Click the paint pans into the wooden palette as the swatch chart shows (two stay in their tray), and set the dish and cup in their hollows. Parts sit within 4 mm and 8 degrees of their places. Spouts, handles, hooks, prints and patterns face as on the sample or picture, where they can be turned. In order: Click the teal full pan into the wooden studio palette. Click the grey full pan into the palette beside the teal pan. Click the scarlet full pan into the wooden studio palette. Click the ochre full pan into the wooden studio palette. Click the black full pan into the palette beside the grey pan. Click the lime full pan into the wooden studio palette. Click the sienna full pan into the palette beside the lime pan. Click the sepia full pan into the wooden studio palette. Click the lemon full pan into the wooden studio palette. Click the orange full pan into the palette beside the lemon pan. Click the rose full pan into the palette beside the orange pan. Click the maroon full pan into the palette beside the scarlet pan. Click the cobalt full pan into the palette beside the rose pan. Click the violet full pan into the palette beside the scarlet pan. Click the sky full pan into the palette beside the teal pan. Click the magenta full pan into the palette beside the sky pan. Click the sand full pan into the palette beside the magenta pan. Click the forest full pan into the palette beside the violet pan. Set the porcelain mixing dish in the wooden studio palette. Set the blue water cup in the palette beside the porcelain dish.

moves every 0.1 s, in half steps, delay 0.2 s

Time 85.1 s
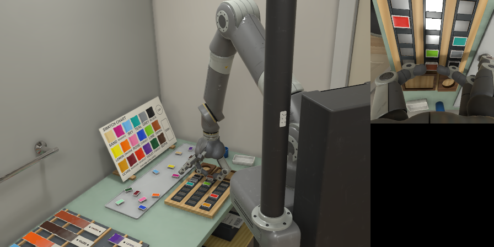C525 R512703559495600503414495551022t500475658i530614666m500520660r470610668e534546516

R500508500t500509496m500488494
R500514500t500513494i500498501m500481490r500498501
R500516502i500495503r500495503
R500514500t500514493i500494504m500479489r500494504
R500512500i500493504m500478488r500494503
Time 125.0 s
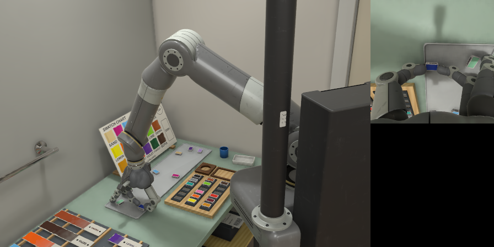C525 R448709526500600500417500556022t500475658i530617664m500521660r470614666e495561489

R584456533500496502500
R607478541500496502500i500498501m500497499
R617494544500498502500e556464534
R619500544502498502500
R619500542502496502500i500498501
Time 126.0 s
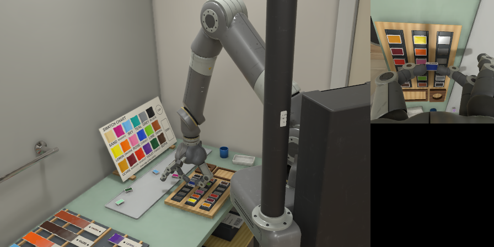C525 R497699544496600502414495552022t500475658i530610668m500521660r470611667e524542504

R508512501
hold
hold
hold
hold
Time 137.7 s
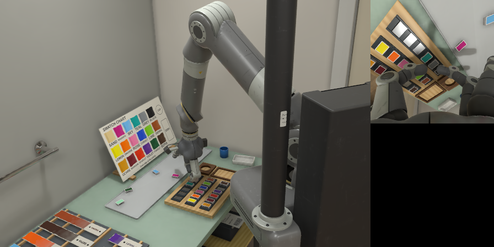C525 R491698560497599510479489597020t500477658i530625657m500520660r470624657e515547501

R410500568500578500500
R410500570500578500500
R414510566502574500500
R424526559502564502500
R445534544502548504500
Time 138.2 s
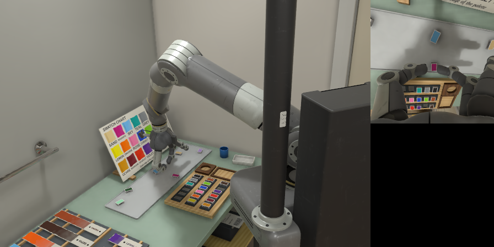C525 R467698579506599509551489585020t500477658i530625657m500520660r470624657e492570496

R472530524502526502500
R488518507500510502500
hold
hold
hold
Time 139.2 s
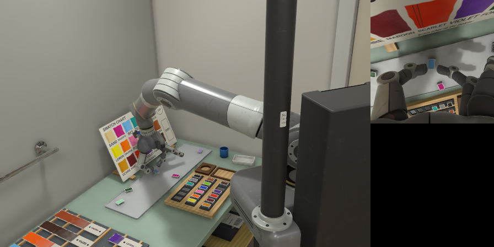C525 R456707586508599508573489567020t500477658i530625657m500520660r470624657e487590502

R500506500m500495500
R500502500t500505500m500495500
Rt500504500m500495500
Rt500499500m500499500
Rt500500499i500497503m500497498r500498501
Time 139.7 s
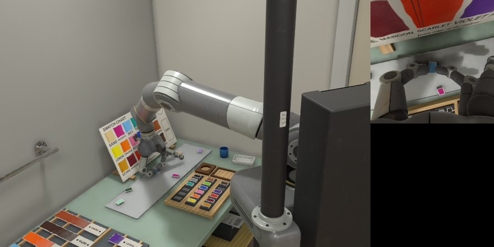C525 R456710587508599508572489568011t500482658i530625657m500517660r470624657e487593503

Ri500494505r500496503
R500498500t500502499i500494505m500496498r500494505
R500494500i500495504r500493506
R502486498i500494504r500493506
R506476494i500494504r500494504
R519456477500494500500i500494504r500497502
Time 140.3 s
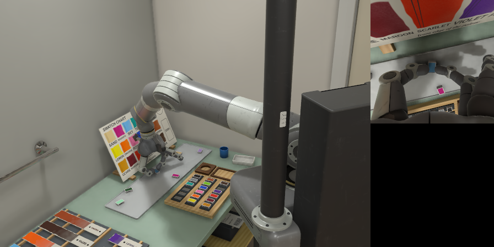C525 R456710587508599508572489568011t500481658i530619662m500516660r470619662e487592503

R537444455500490500500
R556456432500486500500i500497502r500498501
R569480417500484498500
R578494407500482498500e518422443
R584498398500480498500
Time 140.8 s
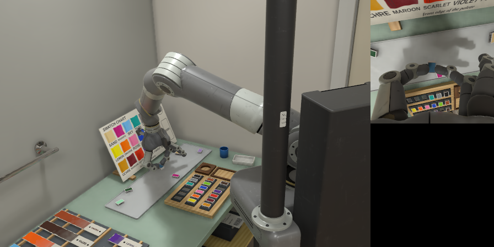C525 R464699577506599509567489573011t500481658i530612667m500516660r470613666e489575495

R580506403500480498500
R571516415500482496500
R550522443500488496500
R524520470
R507514489
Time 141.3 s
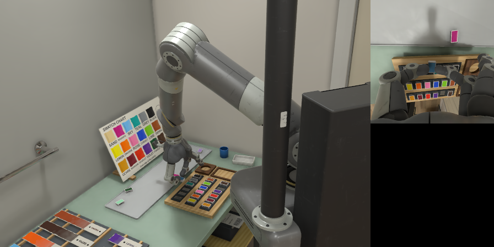C525 R485700552506599511553488584011t500481658i530611667m500516660r470611667e496556482

R502506498498500500500
hold
hold
R500508500
R498518500t500506497i500501500m500491496
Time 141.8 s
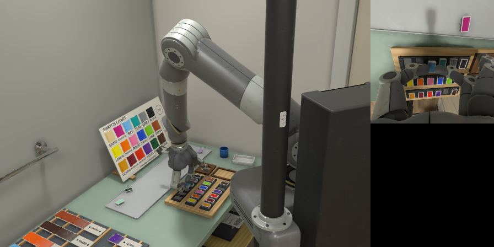C525 R488703548506599511551488585011t500481658i530611667m500516660r470611667e497555483

R500518500t500512494i500499501m500482490r500499501
R500512500t500517489i500494504m500473482r500494504
R500510500i500492505r500492505
R500514500t500518489i500492505m500472482r500492505
R500516500i500493504r500492504
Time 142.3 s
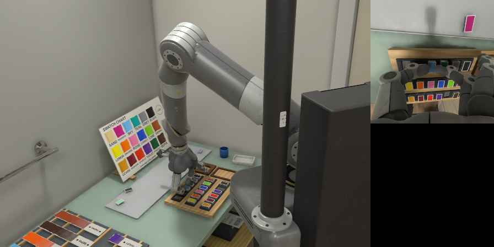C525 R488706548506599511551488585011t500482658i530610669m500516660r470609669e496557484

R500520500i500494503r500493503
R500520502
Rt500517490i500496502m500471481r500496502
hold
Ri500496501
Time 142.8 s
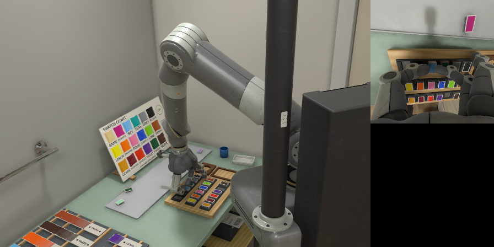C525 R488707548506599511551488585011t500482657i530599674m500516660r470597675e496557485

R500518502t500513493i500498501m500477487
R500512502t500505498i500501500m500492496r500501500
R500506502t500499500i500503499m500501500
R500502502t500498500m500502500
R500498502t500496500m500504500
R500488502m500504501
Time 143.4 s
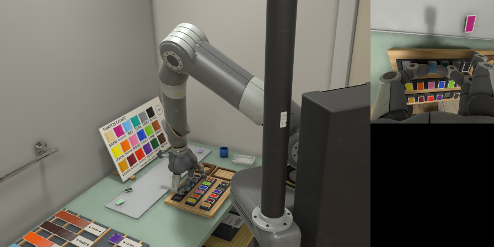C525 R488707548506599511551488585011t500482657i530597676m500516660r470596676e496557484

R500476504500498500500m500504501
R493464518i500511494r500511493
R485460541498496500500i500516490m500501500r500519488
R473476574498492500500t500499501i500516490r500522486
R464494599498488500500i500515489r500517488
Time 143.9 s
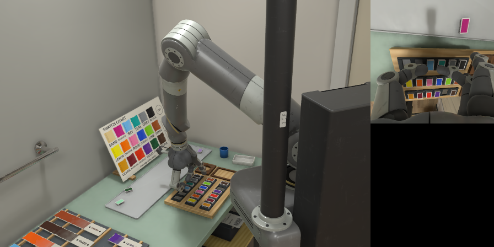C525 R487702550506599511550488586019t500478657i530600674m500520661r470598675e497555483

R462516601498490500500i500512491r500510492
R468530588500492500500i500509493r500506495
R480532555500494502500
R492526525
R498514506
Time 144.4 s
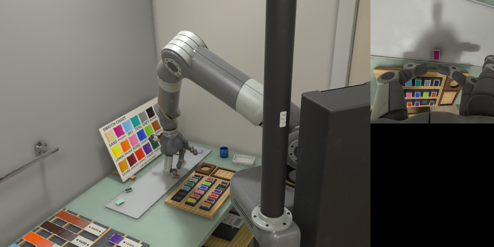C525 R479702573505599510542489590020t500477658i530623659m500521661r470623658e495566497

R500504500
hold
hold
hold
R500512500
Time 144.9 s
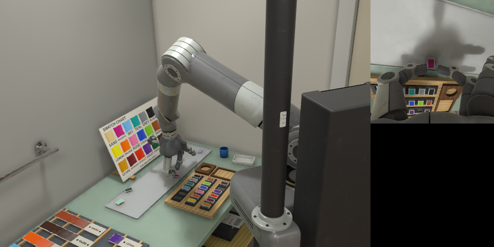C525 R477705576504599510541490590020t500477658i530624657m500521661r470624657e495569500

R500524502
R500524502
R500518500t500504500m500495500
Rt500505500m500494500
R500502500t500505500
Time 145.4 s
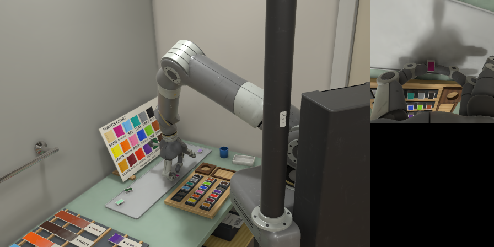C525 R477709577504599510541489590020t500477658i530624657m500521661r470624657e494572502

Rt500504500m500494500
Rt500499499m500498498
Rt500500498i500497502m500496497r500495504
Ri500495504r500493506
R502498500t500502499i500495504m500496499r500493506
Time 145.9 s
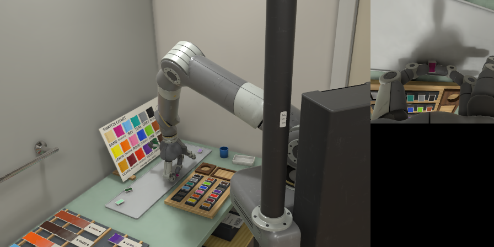C525 R477710577504599510541489590011t500481659i530624657m500516661r470624657e494572502

R502494500i500492506m500497499r500492506
R500486500i500492506
R502476494i500493505e499486484
R506458470500502500500i500496503r500497502
R512446439500504498500
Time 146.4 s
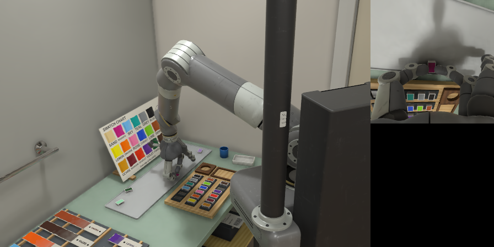C525 R478709577504599510541489590011t500480658i530615665m500515660r470614665e495571502

R520456405502508498500
R524480380502510498500
R522502380500510498500
R519516399500510498500
R514522437
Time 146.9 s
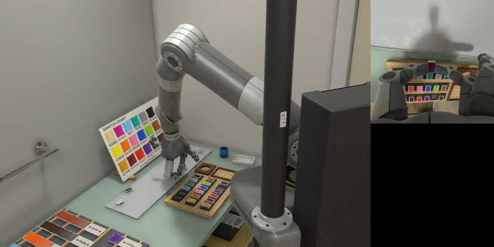C525 R482699557505599511546488588011t500480658i530611667m500515660r470612667e496557485

R506520470
R503512492
hold
hold
hold
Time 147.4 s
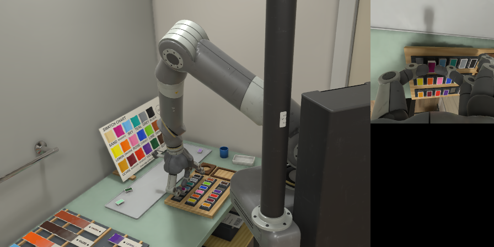C525 R485703542506599511550487586011t500480658i530611668m500515660r470611667e496554478

R498508500500502500500t500504499m500494498
R498518500t500509496m500486493r500499501
R498518500t500512494i500497502m500481489r500496502
R500512500t500512493i500495503m500480487r500494503
R500510500t500514493i500495503m500479487r500494503
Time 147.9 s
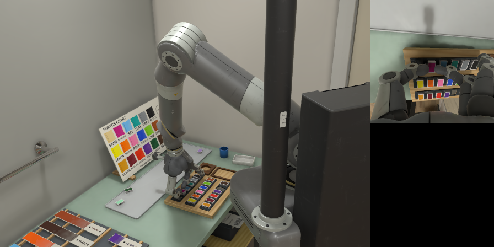C525 R484705542506599511551488585011t500481658i530611668m500515661r470611667e495556479

R500512500t500514492i500495503m500478486r500496503
R500518500i500495503m500477486r500496503
R500520500
R498520500t500515492i500496502m500475485r500496502
hold
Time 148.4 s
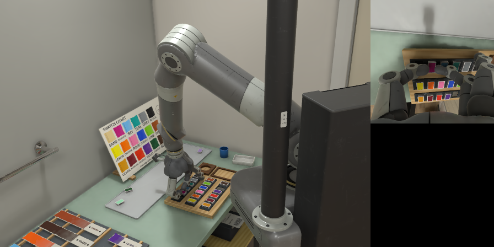C525 R484707542506599511551487585011t500481657i530604672m500515660r470603672e494557480

Ri500497501m500474484r500497501
Rt500516492i500497501m500473484r500498501
R500518500t500512494i500498501m500479489
R500512502t500504498i500501500m500492497r500501500
R500506500t500499500i500502499m500501500
R500502500t500498500m500502500
R500498500t500496500m500504500
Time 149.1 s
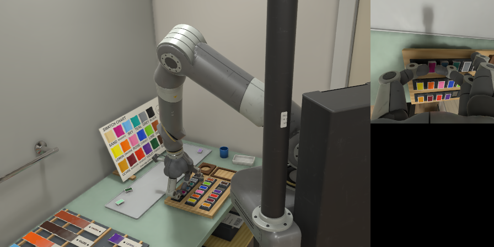C525 R484707542506599511550487585011t500481657i530599674m500516660r470599674e494557479

R500488502
R500478504t500498500
R499466520i500511494m500502500r500511493
R499460542500498500500i500517489r500516490
R497472576498496500500i500518488r500516489
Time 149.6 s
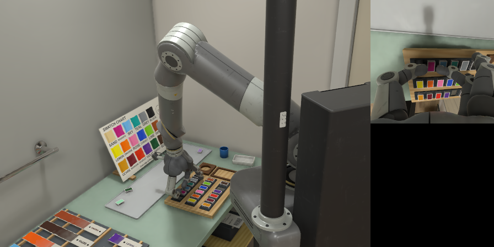C525 R484704542506599511551488585018t500478657i530601673m500519660r470600674e495556478

R493490605498494500500t500500501i500513490r500514490
R494500619500494500500i500509493r500510492e494542569
R494500619500494502500e497546570
R494498619500494502500r500502498e503548576
R496500623500496502500i500501499r500503497
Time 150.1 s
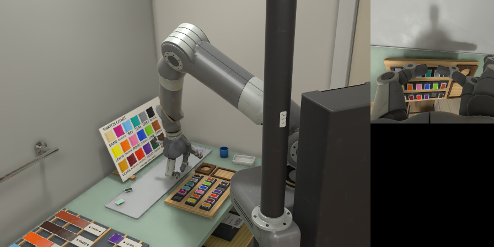C525 R483698564506599510547488587019t500477658i530621659m500520660r470622659e496559490

R494502623500496502500r500504496
R494500619502494502500
R494500617502494502500r500504496
R493502615500494502500r500505496
R495514605500494502500
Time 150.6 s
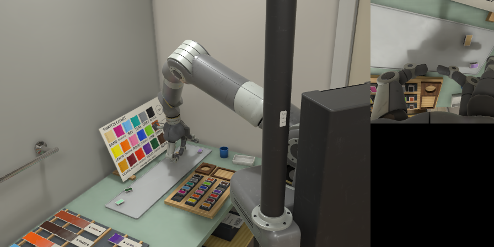C525 R481698598505599509543489590019t500477658i530624657m500520660r470621660e499575511

R496528590502496502500r500503497
R496532560
R496528530502498502500
R497516510
hold
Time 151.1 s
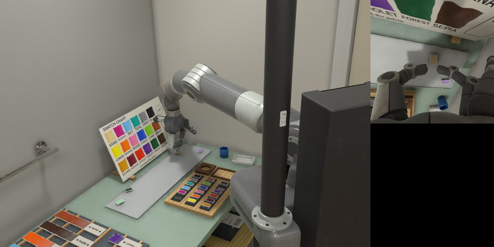C525 R480703623505599509539490592019t500477658i530624657m500520660r470625657e507598530

hold
hold
hold
hold
R500512500500496500500
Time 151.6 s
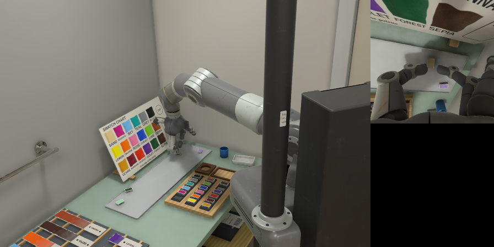C525 R480705624504599510538489592019t500477658i530624657m500520660r470625657e508601531

R500524500500492500500
R502524500500494500500
R500516502t500504500m500496500
R500508500t500505500m500495500
R502504500t500505500m500495500
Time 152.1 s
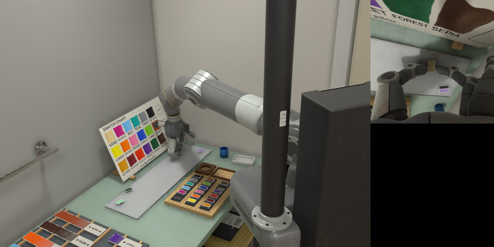C525 R480709625504599510535490593019t500478658i530624657m500520660r470625656e508603532

Rt500504500m500495500
Rt500499499m500499499r500499501
Rt500500499i500496504m500497498r500495504
Ri500493506r500493506
R500498500t500502499i500493506m500496499r500493506
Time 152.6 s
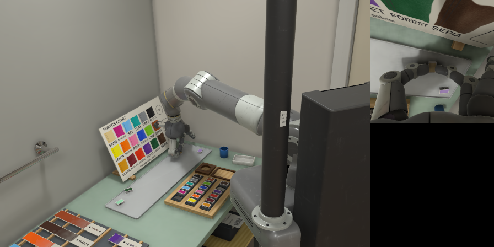C525 R480710625503599510535489593011t500481658i530624657m500516660r470625657e509603532

R500494500r500493506
R500486498i500495504m500497499r500493505
R500474494r500495503
R500456472r500497502
R500444444500502500500r500498501
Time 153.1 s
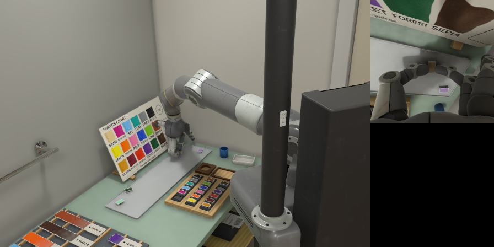C525 R480708624503599510535489593011t500481658i530616664m500515660r470614666e508602532

R499456418500504498500e463410432
R500480402500506498500e463422426
R501494390500508498500e467426420
R502498380500508498500
R502498372500506498500
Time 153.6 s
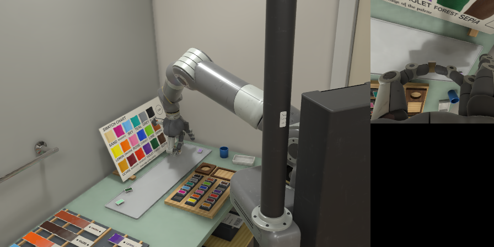C525 R480699605504599511538489592011t500481658i530614666m500515660r470611667e501581518

R502500372498506498500
R502500372498508498500
R502502372500508498500
R502502372500508498500
R500500374498508498500
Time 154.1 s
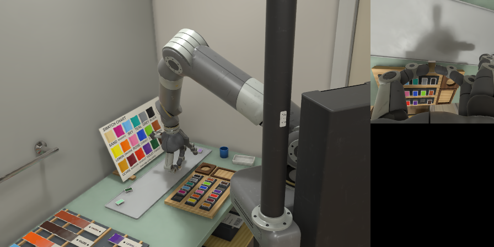C525 R480698570505599511544488589011t500481658i530614666m500515660r470611667e496563495

R500506382498506500500
R501514396498506500500
R501520426e489498455
R500520462500502498500e486510477
R499516486e492510495
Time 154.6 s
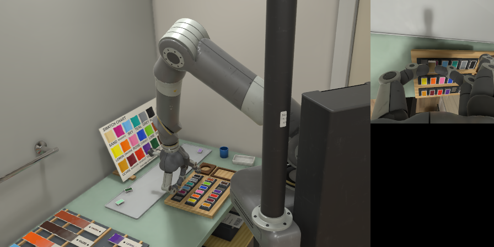C525 R481700538505599511550488586011t500481658i530614666m500515660r470610667e496553475

hold
R500500500498500500500
hold
hold
R500506500t500506497m500490494r500501500
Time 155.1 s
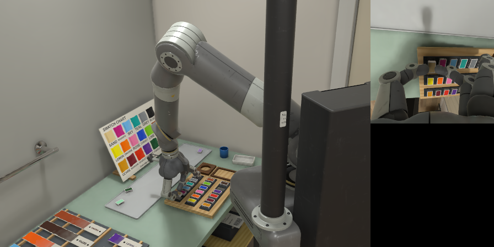C525 R481703535506599511551488585011t500481658i530614666m500515660r470610667e494555472

R500514500t500512494i500499501m500481488r500498501
R498516500t500516491i500496502m500475484r500494504
R498514500i500496503m500475483r500492505
R500512500t500518489i500496503m500474483r500492505
R500512500i500493504m500473482r500492504
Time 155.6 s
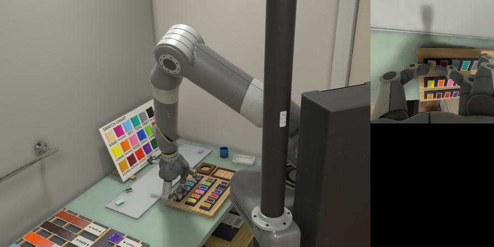C525 R480706535507599510551488585010t500481659i530611668m500515660r470607670e493556473

R500516500t500518489i500497502m500472482r500494503
R500520500i500498501r500495502
R500520500i500497502r500496502
hold
hold
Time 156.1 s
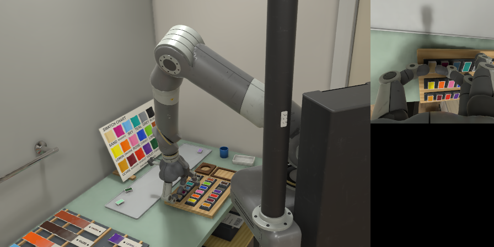C525 R480707535506599511551488585011t500482657i530607671m500516660r470598675e493557474

R500512500t500512494i500499500m500479488
R500506500t500504498i500501499m500493497r500501500
R500502500t500499500i500502499m500501500
R500498500t500497500m500502500
R500490502t500496500m500504500
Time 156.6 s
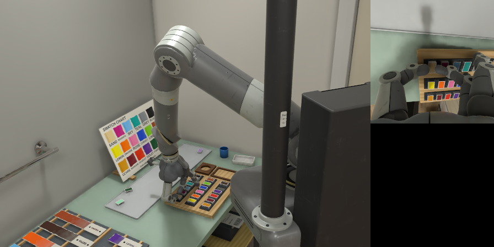C525 R480707535506599511551488585011t500482657i530603673m500516660r470596676e493557474

R498478502t500499500m500501500
R482464507500506502500t500493500i500509493m500507500r500513492
R463460516498514502500t500493501i500510493m500508500r500520487
R434474528496524502500i500511492m500507500r500520487
R410490538494532502500i500512490r500514490
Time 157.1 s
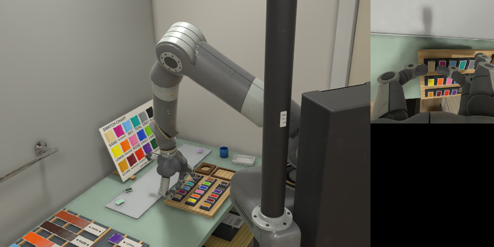C525 R478701536506599510554488584020t500477657i530608670m500521660r470603672e494555472

R397500543494536504500t500498500i500510492r500509493
R397502545494538506500r500507495
R397500545494540506500i500504497
R399502543497538508500
R406518538497534508500
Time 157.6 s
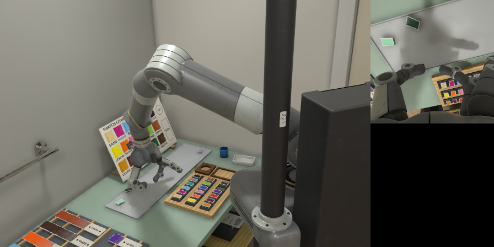C525 R452698547505600503578494562030t500472658i530624657m500526661r470623658e486568474

R422532535499528508500
R453534523500518506500
R479524509500508504500
R494512502
hold
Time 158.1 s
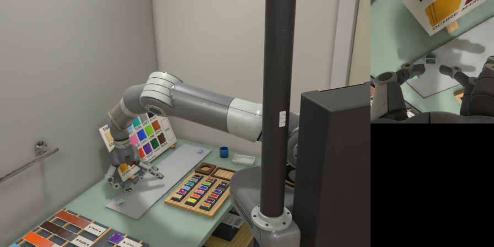C525 R432704555501600500591499540031t500472658i530625657m500526661r470624657e480587483

hold
hold
R500512502
R500524502
R500524500
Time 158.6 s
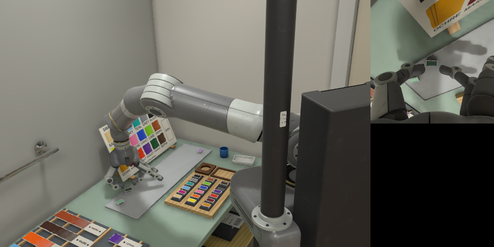C525 R432706555500600500592500540031t500472658i530625657m500526661r470624657e480588483

R500516500t500504500m500495499
R500508500t500505500
Rm500495500
Rt500503500m500495500
Rt500499499m500498499
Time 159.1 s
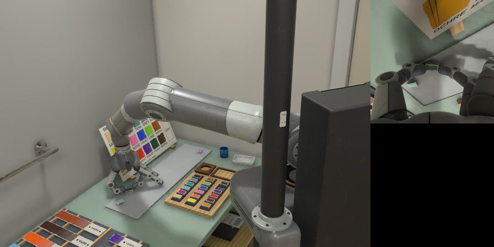C525 R432710555500600500592500540024t500475658i530625657m500523660r470624657e479591484

Rt500499499i500497503m500497498r500497503
Rt500501499i500495505m500496498r500495505
R500498500i500494505m500497499r500494505
R500494500i500495504m500498500
R502486500r500498502
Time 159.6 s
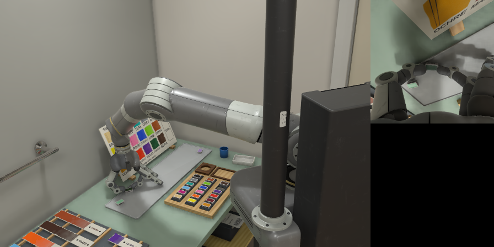C525 R432710555500600500592500540022t500475657i530621660m500520659r470621660e479591484

R508474499500496500500t500502499
R528456496500480500500i500502498e509456485
R556446494502460498500e519428483
R590456490502438496500e534410492
R617478488502420496500e544406503
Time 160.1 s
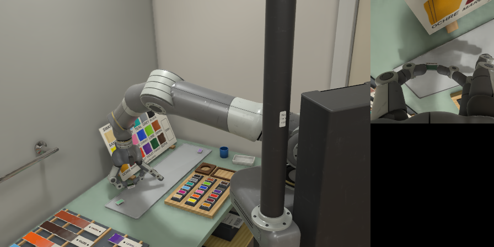C525 R436703555500600501587500550022t500475657i530613667m500521660r470617664e480586483

R629494488504412496500e553408513
R629498486504410496500
R627500484504412496500
R627500486504412498500
R619498486504418498500
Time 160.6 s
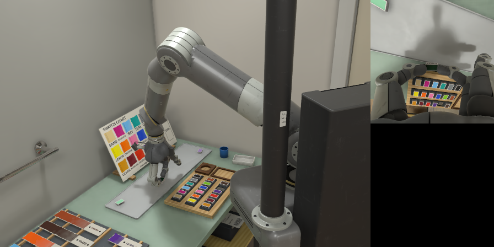C525 R468698551500600505526495596022t500475657i530611668m500521660r470617664e494560485

R611498489504424500500
R602500489504428500500
R596500492502434500500
R590500490502438500500e579476541
R586506490502442500500e573486537
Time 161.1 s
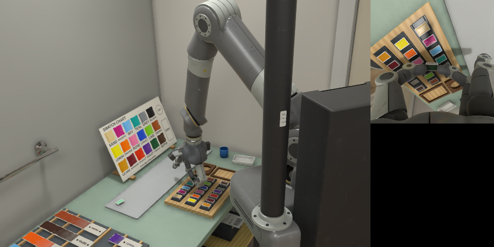C525 R499698548495599509453490587022t500475657i530611668m500521660r470617664e518543499

R580514491500448500500e571494543
R570516495500454502500e569500546
R546518497500470502500
R520518497500486500500
R504510500
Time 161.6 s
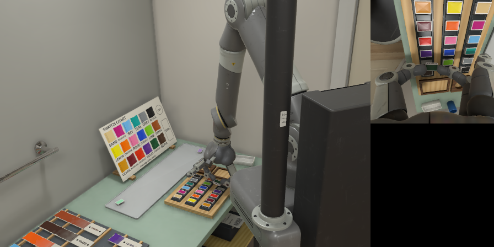C525 R520701546490599507417488554022t500475657i530611668m500521660r470617664e540539511

R500502500500498500500
hold
hold
R502510500t500504499m500495498
R502518498t500509496m500486493
